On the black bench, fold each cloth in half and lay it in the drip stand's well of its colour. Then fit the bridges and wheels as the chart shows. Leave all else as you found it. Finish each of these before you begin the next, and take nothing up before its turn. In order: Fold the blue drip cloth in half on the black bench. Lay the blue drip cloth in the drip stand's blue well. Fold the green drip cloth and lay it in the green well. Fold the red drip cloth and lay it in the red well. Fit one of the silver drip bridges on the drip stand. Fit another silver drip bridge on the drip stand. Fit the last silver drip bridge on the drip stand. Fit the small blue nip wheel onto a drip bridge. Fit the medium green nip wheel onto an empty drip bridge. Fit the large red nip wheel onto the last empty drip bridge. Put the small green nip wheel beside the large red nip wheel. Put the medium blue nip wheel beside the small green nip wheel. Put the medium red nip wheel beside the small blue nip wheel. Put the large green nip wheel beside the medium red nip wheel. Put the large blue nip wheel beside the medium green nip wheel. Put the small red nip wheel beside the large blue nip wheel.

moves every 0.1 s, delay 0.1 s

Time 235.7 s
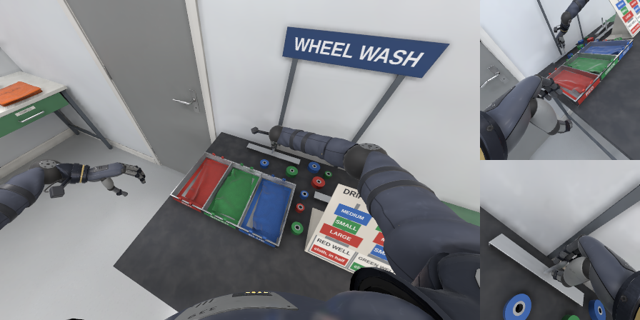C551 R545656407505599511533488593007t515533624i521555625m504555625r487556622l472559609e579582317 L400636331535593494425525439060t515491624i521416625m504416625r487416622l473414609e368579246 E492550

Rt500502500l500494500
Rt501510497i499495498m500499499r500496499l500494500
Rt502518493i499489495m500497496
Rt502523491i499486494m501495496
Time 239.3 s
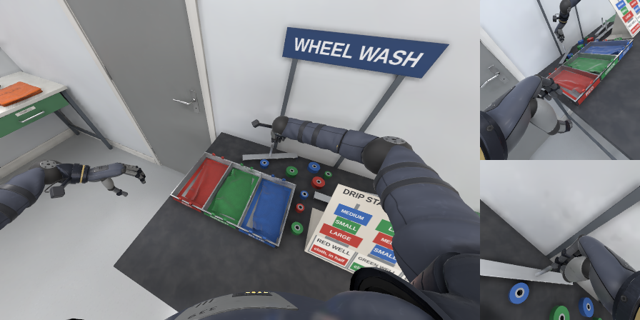C551 R542643402501600507526493596000t512547621i522546624m504552627r487551621l472553609e588575316 L400636331535593495425525439060t515491624i521416625m504416625r487416622l473414609e367579246 E492550

Rt502496501
Rt502497501i502507502m500498499
Rt502492503i502517505m501495495r501498499
Rt499473505i502532506m502488480r502489489l503495497
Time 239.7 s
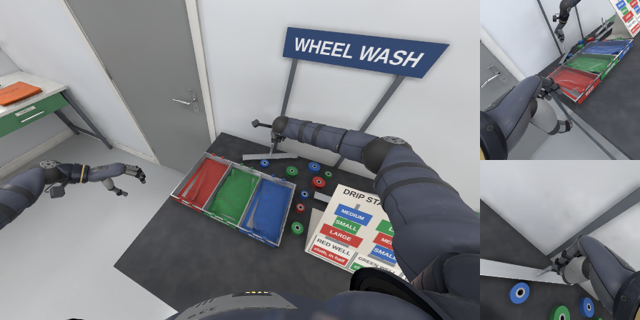C551 R542644402502600507526493596000t511544621i522548625m503551626r487551621l472553609e588575316 L400636331535593494425525439060t515491624i521416625m504416625r487416622l473414609e368579246 E492550

Rt497456504i499546503m502488462r504483468l509484481
Rt497455499i496543497m501495459r503489453l509483462
Rt503467497i495530495m500504469r501500460l504492457
Ri496518495m500505485l499502470
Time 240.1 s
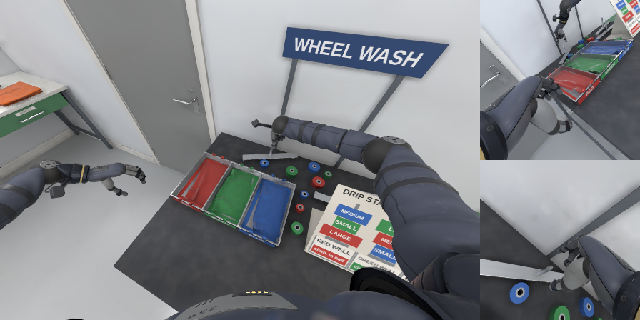C551 R542644402502600507526493596057t510496624i520596627m505541581r491536575l481535574e588575316 L400636331535593494425525439060t515491624i521416625m504416625r487416622l473414609e368579246 E492550

Rt503491498i496510496r499502494l498504487
Rt501496499m501501498r499500498l499501496
Rr499501497l500500498
Rt501499500
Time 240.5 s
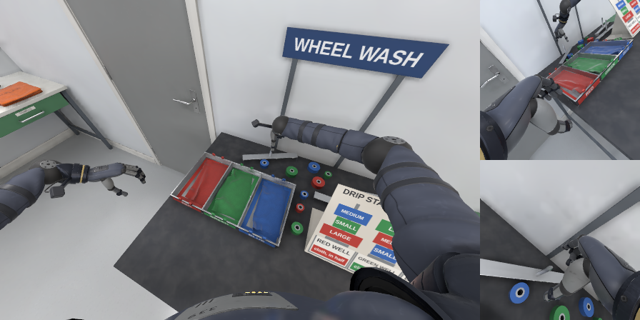C551 R542644402502600507526493596070t514488622i516602625m506544575r490539567l479539560e588575316 L400636331535593495425525439060t515491624i521416625m504416625r487416622l473414609e368579246 E492550

Rr500501499
Rt501500501i499504499m500499500r500501499
hold
hold
hold
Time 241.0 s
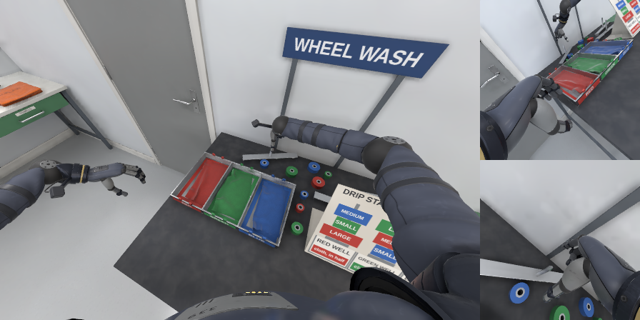C551 R542644402502600507526493596072t515488623i515605624m506543575r490540566l479539560e588575316 L400636331535593495425525439060t515491624i521416625m504416625r487416622l473414609e368579246 E492550

R500501500t501508502i500488502
R500503500t500516502i500483502
R500505500t500515501i500484501
R500506500t500511500i500489500
R500507500t500509500i500489500
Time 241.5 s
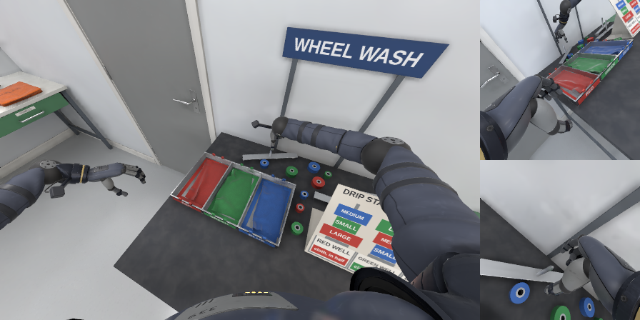C551 R543645402502600507526493596048t515503625i515589626m506543575r490540566l479539560e587576316 L400636331535593495425525439060t515491624i521416625m504416625r487416622l473414609e368579246 E492550

R500507500t500511500i500488500
R500507500t500511500i500489500
R501507500t500509500i500488500
R501507500t500509500i500493500
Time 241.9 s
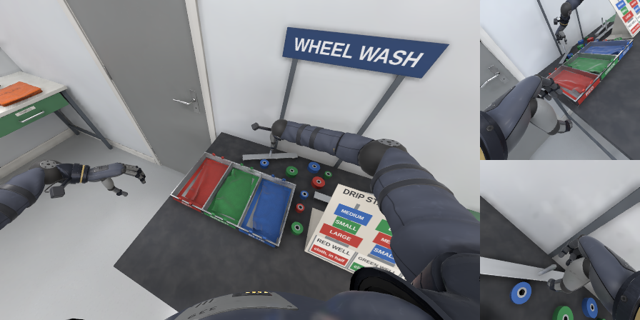C551 R542648402502600507526493596030t515514625i515575626m506543575r490540566l479539560e586578316 L400636331535593495425525439060t515491624i521416625m504416625r487416622l473414609e368579246 E492550

R500506500t500509500i500494500
R499506500500499500500t500510500i500496500
R500507500t501506499i501489498m500500499l500500499
R500507500t500503500i500498500m500501500l500500501
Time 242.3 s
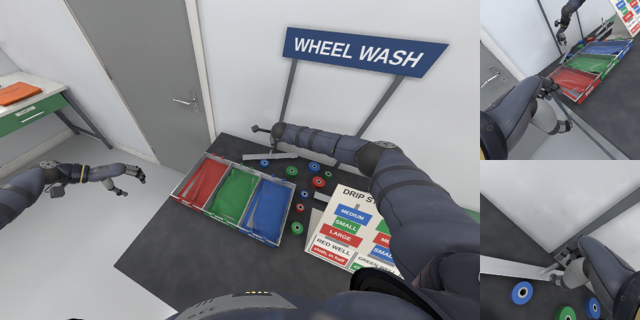C551 R542651402501600507525493596018t515523625i515568626m506543574r490540566l479539560e585579316 L400636331535593495425525439060t515491624i521416625m504416625r487416622l473414609e368579246 E492550

R500506500t500502500l500500501
R500506500l500500501
R500505500
R500504500
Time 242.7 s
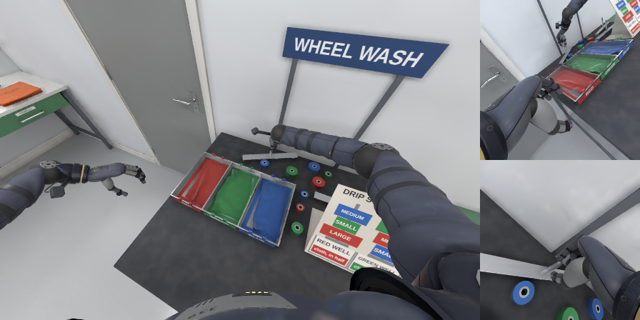C551 R542654402502600507525493597013t515527625i515566626m506544574r490541566l479539560e584581315 L400636331535593495425525439060t515491624i521416625m504416625r487416622l473414609e368579246 E492550

R500503500
hold
hold
hold
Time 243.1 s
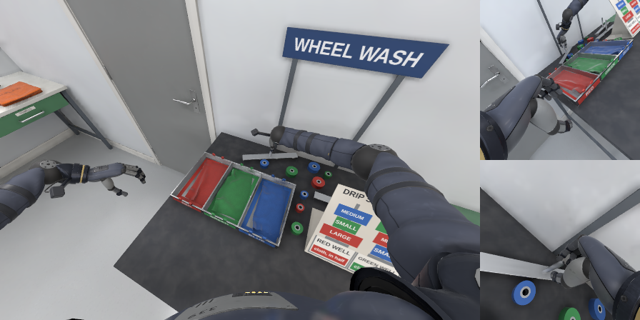C551 R542655402501600507525493597013t515527625i515566626m506544574r490541566l478539560e584581315 L400636331535593495425525439060t515491624i521416625m504416625r487416622l473414609e368579246 E492550

Rt500506500i500494500
hold
Rt499506500i500493500
Rt500506500i501493500
Rt500506500i501494500
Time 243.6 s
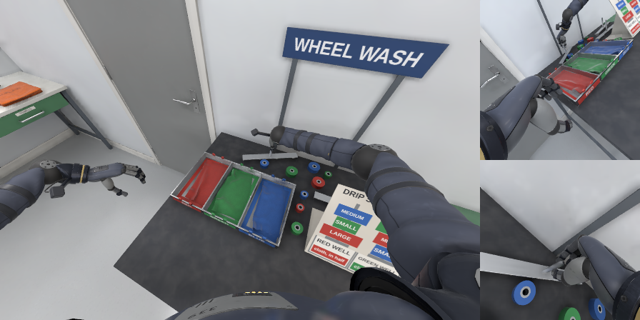C551 R542655402502600507525493597003t515534625i516559626m506544574r490541566l478539560e584581315 L400636331535593495425525439060t515491624i521416625m504416625r487416622l473414609e368579246 E492550

Rt500506500i500496500
Rt500505498i501494498m500499499l500500499
Rt501510496i502489496m500499497r500500498l501500497
Rt502513495i503485494r500500497
Rm500500497
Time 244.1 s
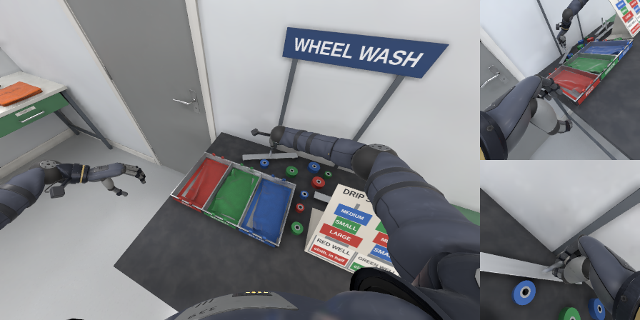C551 R542655402502600507525493597000t515536625i516557626m506543573r490541565l479539558e584581315 L400636331535593494425525439060t515491624i521416625m504416625r487416622l473414609e368579246 E492550

Rt501513495m500500497r500500497l501500497
Rm500500497r500500497
Rm500500497
Rm500500497r500500497l500500498
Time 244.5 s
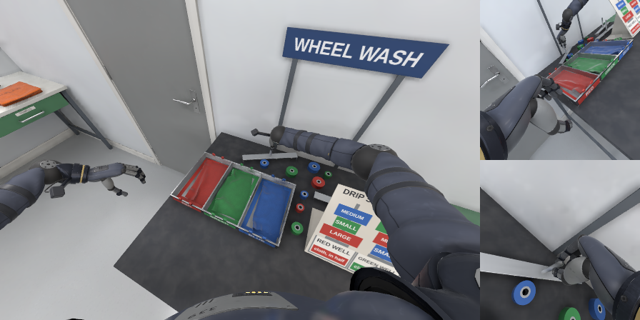C551 R542655402502600507525493597000t515535624i517557626m506543568r490540561l479539555e584581315 L400636331535593494425525439060t515491624i521416625m504416625r487416622l473414609e368579246 E492550

hold
Rm500500497r500501497l500500498
hold
Rm500500497r500501498l500501498
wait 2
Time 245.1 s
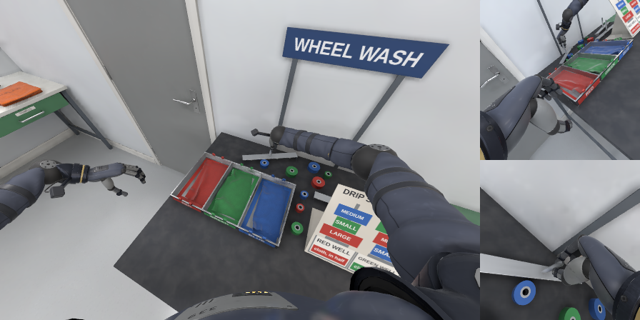C551 R542655402502600507525493597000t515535624i517557626m507544564r490541557l478540552e584581315 L400636331535593494425525439060t515491624i521416625m504416625r487416622l473414609e368579246 E492550

Rm500501499r500501499l500501499
R500498499
R500496499
R500495500r499501499l500501500
R500495500
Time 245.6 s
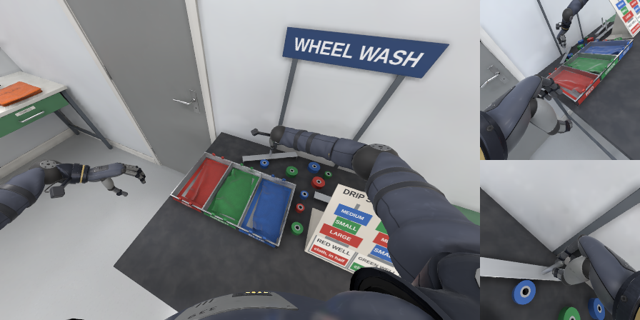C551 R542654402502600507525493597000t515535624i517557626m507544563r490542556l478541551e584581315 L400636331535593494425525439060t515491624i521416625m504416625r487416622l473414609e368579246 E492550

R500496499
R500495499t503514496r500501500
R500495499
R500495499
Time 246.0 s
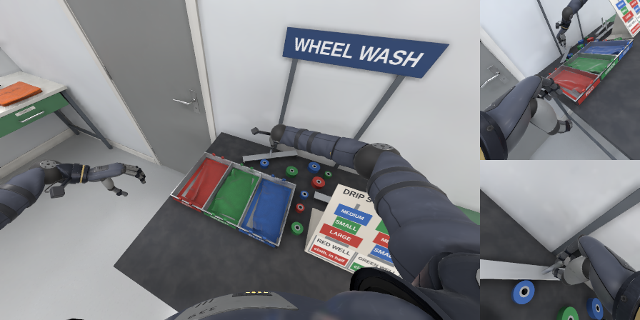C551 R542653401502600507525493597000t515535624i517557626m507544563r490543556l478542551e585580315 L400636331535593494425525439060t515491624i521416625m504416625r487416622l473414609e368579246 E492550

R500496499
R499497500
R499498500
hold
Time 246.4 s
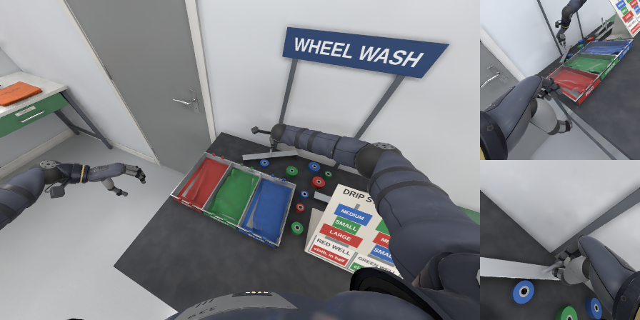C551 R542652401502600507525493597000t515535625i517557626m507544563r490543556l478542551e585580315 L400636331535593494425525439060t515491624i521416625m504416625r487416622l473414609e368579246 E492550

hold
R500498499
R499497498e500496502
R498497497
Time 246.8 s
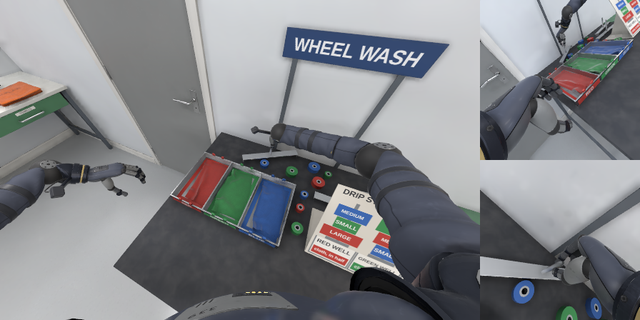C551 R542651401502600507525493597000t515535625i517557626m507544563r490543556l478542551e585579315 L400636331535593494425525439060t515491624i521416625m504416625r487416622l473414609e368579246 E492550

R497497497
R496497496
R496496496
R497496497
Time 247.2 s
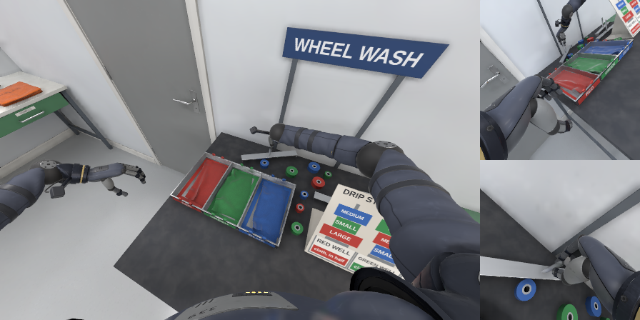C551 R540650400501600507525493597000t515535625i517557626m507544563r490543556l478542551e586579315 L400636331535593494425525439060t515491624i521416625m504416625r487416622l473414609e368579246 E492550

R497497497
hold
R499498498
hold
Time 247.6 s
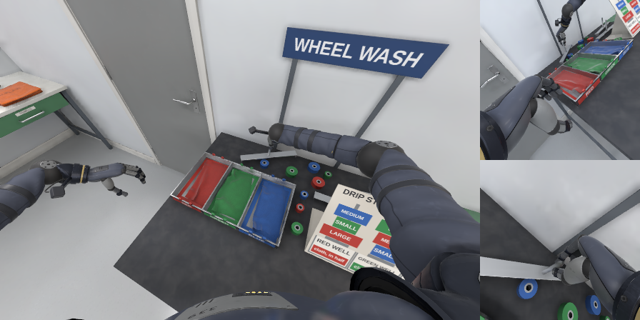C551 R539650399502600507525493597000t515535625i517557626m507544563r490543556l478542551e586578315 L400636331535593494425525439060t515491624i521416625m504416625r487416622l473414609e368579246 E492550

hold
hold
R499494499
R496488499
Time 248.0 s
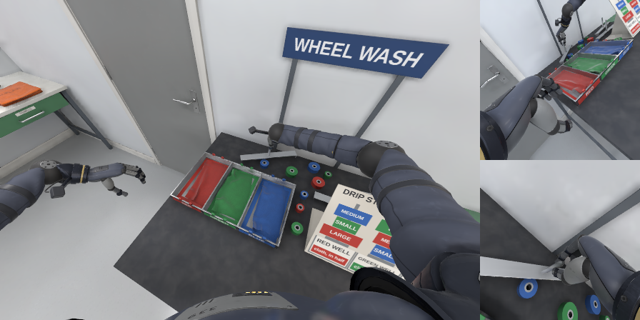C551 R539649399502600507525493597000t515535625i517557626m507544563r490543556l478542551e586578315 L400636331535593494425525439060t515491624i521416625m504416625r487416622l473414609e368579246 E492550

R493483497500499500500
R490482495500497500500
R486484493500496500500t503514495i501488495
R482487491500495500500
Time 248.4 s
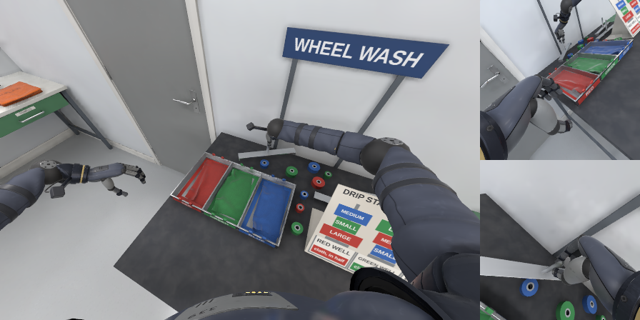C551 R535642397501600507522493597000t515535625i517557626m507544563r490543556l478542551e587576316 L400636331535593494425525439060t515491624i521416625m504416625r487416622l473414609e368579246 E492550

R478490489500494500500e498493503
R476492489500494500500
R476495489499493500500
R477498489499493500500
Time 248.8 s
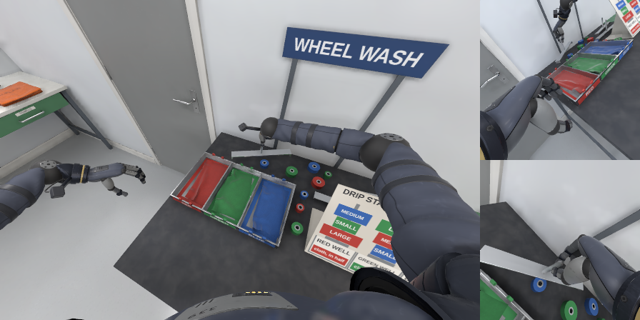C551 R525639392501600507512493599000t517536624i516557625m507545563r490543556l478542551e586574317 L400636331535593494425525439060t515491624i521416625m504416625r487416622l473414609e368579246 E492550

R477498490500492500500
R478499490500491500500
R478499491500491501500
R478499491500491501500
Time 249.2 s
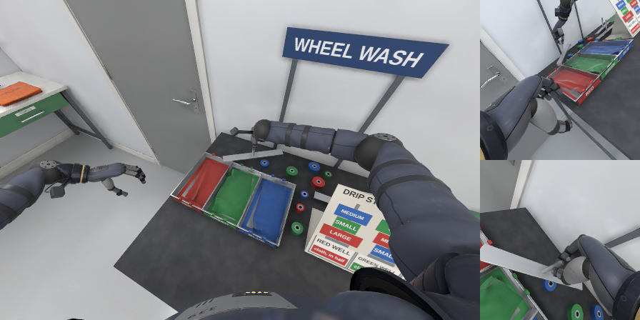C551 R515639388500600507499493600000t517536624i516557625m507545563r490543556l478542551e583575318 L400636331535593494425525439060t515491624i521416625m504416625r487416622l473414609e368579246 E492550

R477498491500491500500t500513496e493498503
R477498491500491500500e491497504
R477499491500491500500e491500503
R477499491500491500500e491500503
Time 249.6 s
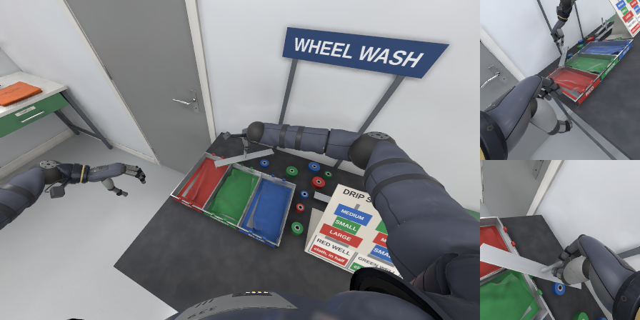C551 R505639384499600507486493599000t517536624i516557625m507545563r490543556l478542551e579575319 L400636331535593495425525439060t515491624i521416625m504416625r487416622l473414609e368579246 E492550

R477499491500491500500e491500503
R478498491500491500500e491499503
R477499491500491501500e490500503
R477499491500491501500e489500503
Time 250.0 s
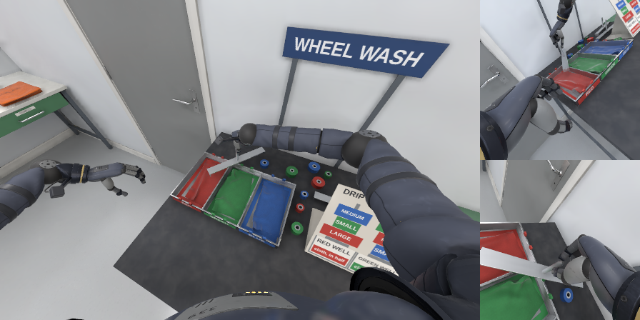C551 R495638381498600506472493596000t516536624i516557625m507545563r490543556l478542551e575574321 L400636331535593494425525439060t515491624i521416625m504416625r487416622l473414609e368579246 E492550

R477499491500491500500
R477499491500491500500
R477499491500492500500
R477499491500492500500
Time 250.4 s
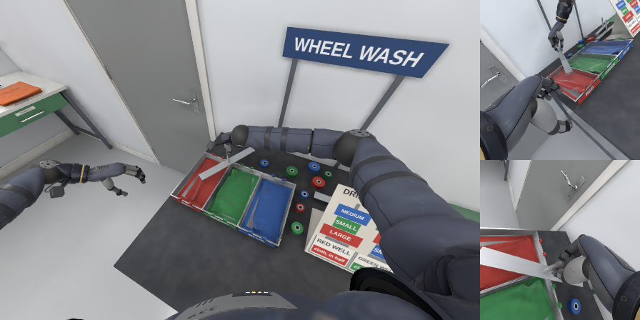C551 R484638377497600506460494591000t516536624i516557625m507545563r490543556l478542551e570575322 L400636331535593494425525439060t515491624i521416625m504416625r487416622l473414609e368579246 E492550

R476499491500492501500
R477500491500492501500
R477500491500491500500e486498502
R477500491500491500500e483497503
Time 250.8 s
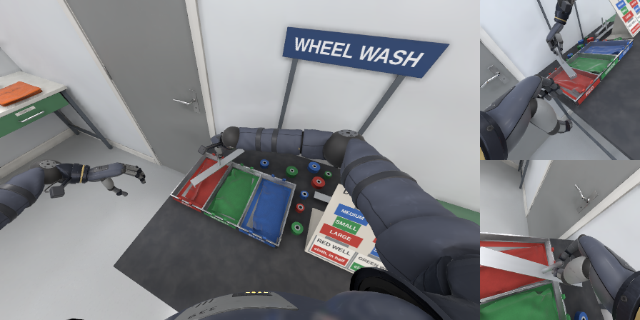C551 R474639373496600505448494585000t516536624i516557625m507545563r490543556l478542551e563575322 L400636331535593494425525439060t515491624i521416625m504416625r487416622l473414609e368579246 E492550

R477500491501492500500e484498502
R478501491500492500500
R479501490500492500500t499513495i502487495
R480501490500492500500
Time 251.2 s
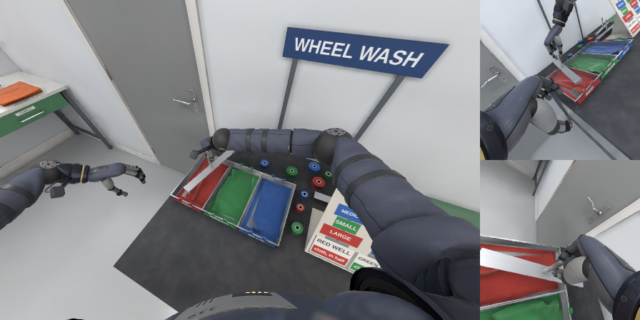C551 R464639369496600505438494578000t516536624i516557625m507545563r490543556l478542551e557575323 L400636331535593494425525439060t515491624i521416625m504416625r487416622l473414609e368579246 E492550

R482503490500493501500
R485505492500494501500
R489506494500496500500
R493504496500498500500t503513496i502487496
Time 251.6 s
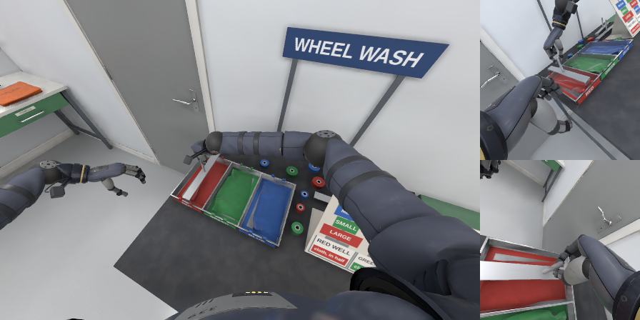C551 R457642365495600504431493572000t513536624i516557625m507545563r490543556l478542551e552577322 L400636331535593494425525439060t515491624i521416625m504416625r487416622l473414609e368579246 E492550

R497502498500499500500
hold
hold
hold
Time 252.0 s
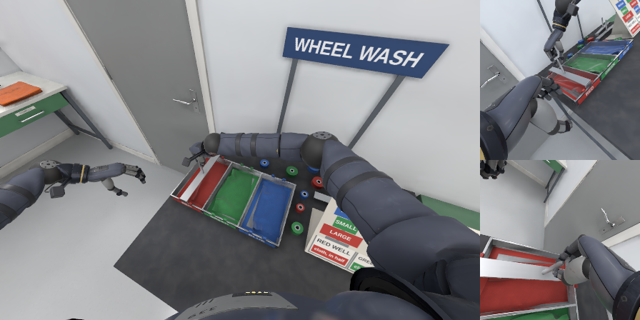C551 R456642365495600504431494572000t515535624i516557626m507544563r490543556l478542551e551577322 L400636331535593494425525439060t515491624i521416625m504416625r487416622l473414609e368579246 E492550

R500499499
hold
R500500499
R501501498500499501500
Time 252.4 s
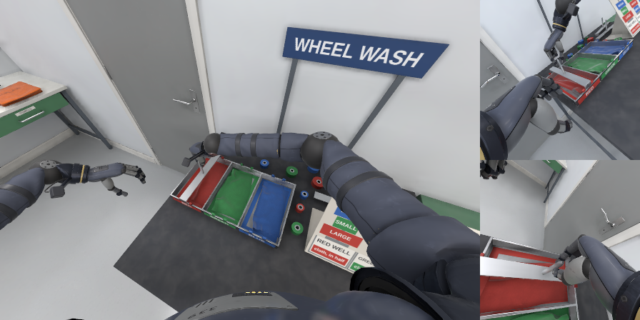C551 R456643365495600504431494572000t515535624i516557626m507544563r490543556l478542551e551577322 L400636331535593494425525439060t515491624i521416625m504416625r487416622l473414609e368579246 E492550

R501502498500498502500
R501503498
R500503498500499501500
R500503499
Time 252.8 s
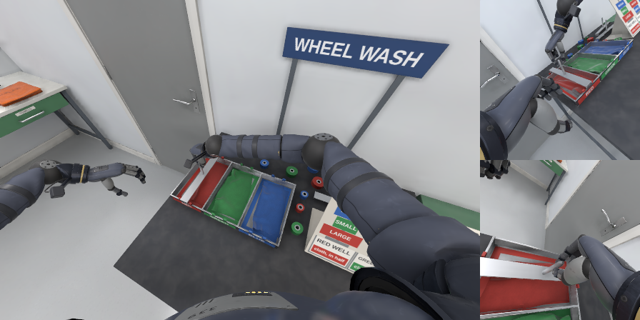C551 R456644364493600504429492570000t515535624i516557626m507544563r490543556l478542551e552578322 L400636331535593494425525439060t515491624i521416625m504416625r487416622l473414609e368579246 E492550

R500503500
R500504500
R500504499
R500504499
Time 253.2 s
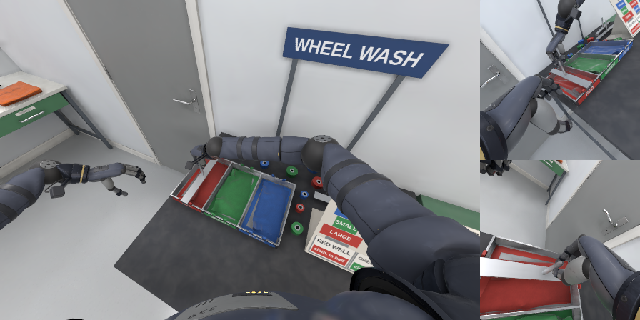C551 R456646364493600504429492570000t515535624i516557626m507544563r490543556l478542551e552580321 L400636331535593494425525439060t515491624i521416625m504416625r487416622l473414609e368579246 E492550

R500504500
R500504500
R501504500
R501503500
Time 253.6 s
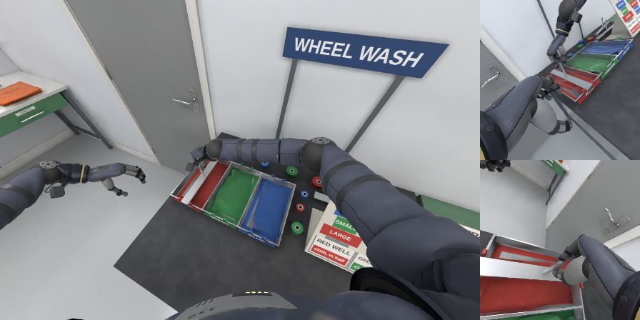C551 R456648364493600504429492570000t515535624i516557626m507544563r490543556l478542551e551581321 L400636331535593494425525439060t515491624i521416625m504416625r487416622l473414609e368579246 E492550

R500502500
R500501499
hold
hold
R500502500t502510497i502490496
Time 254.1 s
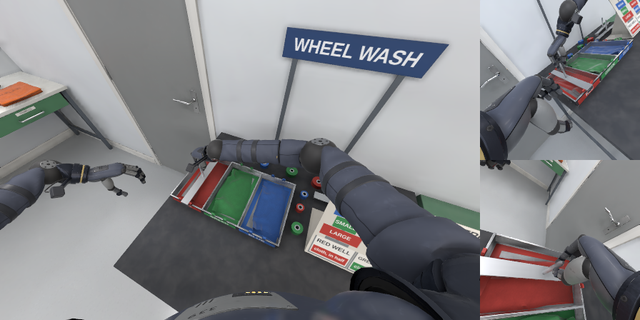C551 R456649364493600504429492570000t515536624i516557626m507544563r490543556l478542551e551581321 L400636331535593495425525439060t515491624i521416625m504416625r487416622l473414609e368579246 E492550

Rt501503499i501497499
Rt500499500i500501500
Rt500498500i499502500
Rt500497500i499503500
Rt500496500i499504500
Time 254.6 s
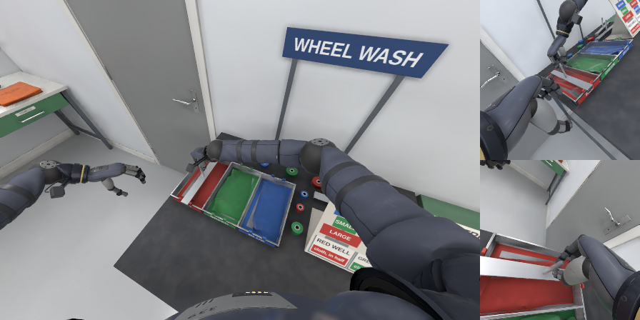C551 R456649364493600504429492570003t514534624i516559626m507545563r490543556l478542551e551581321 L400636331535593495425525439060t515491624i521416625m504416625r487416622l473414609e368579246 E492550

Rt500489500i499511500m500500502r500498503l501498502
Rt500492500m500499507r500499503l500499503
Ri500507499m500499505r500498507l501498506
Rr500499503l500500504
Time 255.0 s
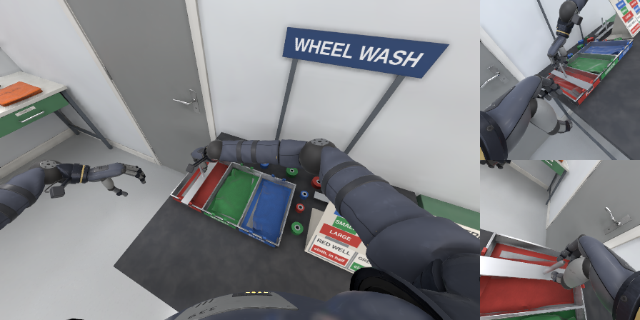C551 R456649364493600504429492570016t514525624i515569626m507544567r490542559l478540553e551581321 L400636331535593495425525439060t515491624i521416625m504416625r487416622l473414609e368579246 E492550

Rm500499504r500500502
Rr500500502l500500502
Rm500500502
Rm500500502
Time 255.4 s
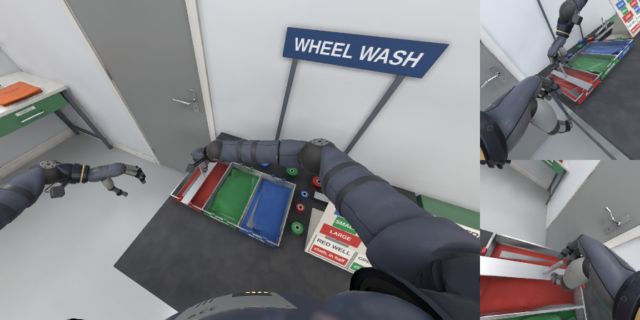C551 R456649364493600504429492570017t514524624i515570625m507542572r490541563l478540557e551581321 L400636331535593494425525439060t515491624i521416625m504416625r487416622l473414609e368579246 E492550

Ri500499500r500500502l501500501
Rl501500501
R500499500m500501502
R500496500r500499501l500499501e500495502
R500492499e502492503
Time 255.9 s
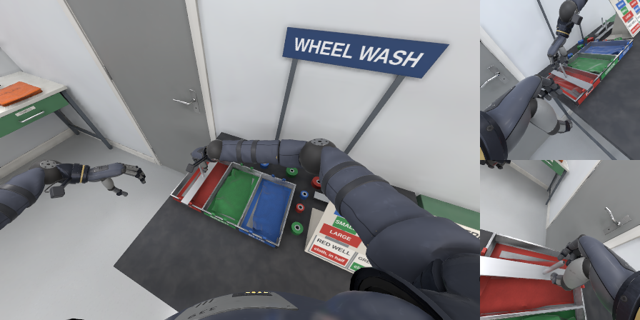C551 R456649364493600504429492570017t514524624i515569625m507543574r490541565l479540559e551581321 L400636331535593494425525439060t515491624i521416625m504416625r487416622l473414609e368579246 E492550

R501487499
R501485500
R500482501
R500483500
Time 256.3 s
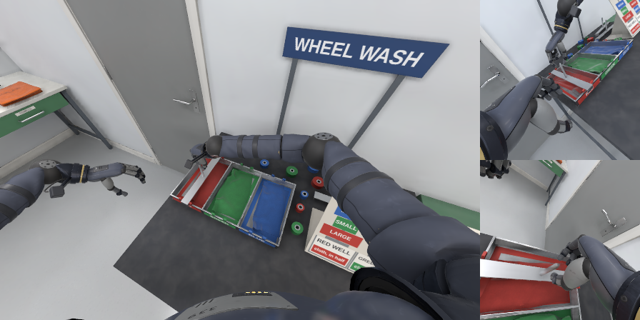C551 R456642364493600504429492570017t514524624i515569625m507543574r490540566l478539560e552577322 L400636331535593494425525439060t515491624i521416625m504416625r487416622l473414609e368579246 E492550

R500484500
R500486499
R500490499
R501493500
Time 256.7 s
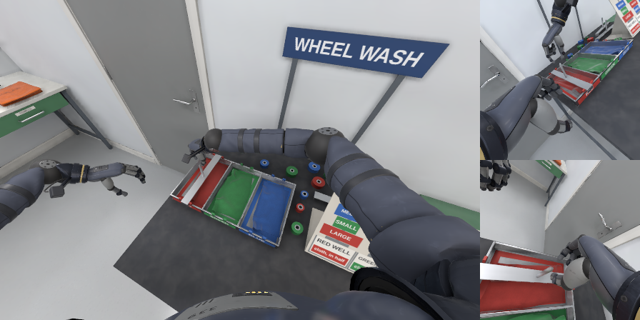C551 R456636364493600504429492570017t514524624i515569625m507543574r490540566l478539560e553574323 L400636331535593495425525439060t515491624i521416625m504416625r487416622l473414609e368579246 E492550

hold
hold
hold
R501500500500501500500
R506501501499503499500e501496501
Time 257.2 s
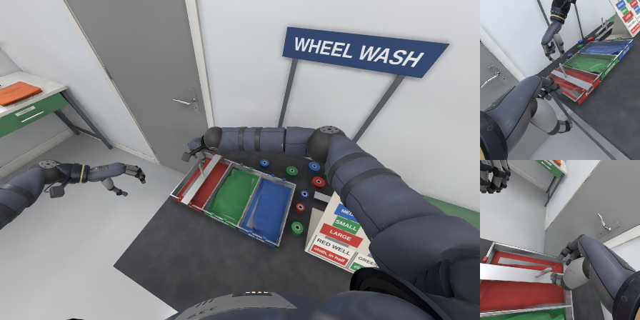C551 R456635364493600504429492570017t514524624i515569625m507543574r490540566l478539560e554574323 L400636331535593494425525439060t515491624i521416625m504416625r487416622l473414609e368579246 E492550

R515503504496508498500e506494501
R527505507493514497500e510493502
R539508509491521496500e515491502
R549507511490527495500e518488502
